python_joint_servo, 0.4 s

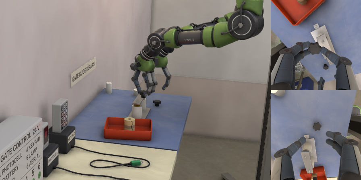R joints -20 -12 88 -20 -40 -148, 414 -129 101, -1 0 -100, -100 1 1, 54, tips 0 -36 145, 12 35 146, -12 35 146. L joints -21 -7 88 11 -42 163, 440 68 126, -1 0 -100, 84 -53 0, 24, tips 0 20 143, 12 -22 146, -12 -21 146. Torso joints 839. Base. Camera 161 1812 633, 17 -95 -27, -98 -19 4
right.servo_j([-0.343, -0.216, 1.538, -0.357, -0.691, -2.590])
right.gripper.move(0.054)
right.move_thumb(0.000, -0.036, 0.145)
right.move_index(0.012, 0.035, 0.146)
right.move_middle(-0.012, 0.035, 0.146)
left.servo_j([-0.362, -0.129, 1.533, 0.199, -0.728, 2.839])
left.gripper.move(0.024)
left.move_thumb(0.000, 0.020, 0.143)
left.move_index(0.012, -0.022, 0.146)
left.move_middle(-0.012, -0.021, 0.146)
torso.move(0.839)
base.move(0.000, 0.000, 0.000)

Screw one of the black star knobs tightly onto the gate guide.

right.servo_j([-0.299, -0.192, 1.371, -0.390, -0.538, -2.565])
left.servo_j([-0.368, -0.055, 1.442, 0.198, -0.707, 2.840])
left.gripper.move(0.010)
left.move_thumb(0.000, -0.009, 0.130)
left.move_index(0.012, 0.006, 0.134)
left.move_middle(-0.012, 0.004, 0.136)
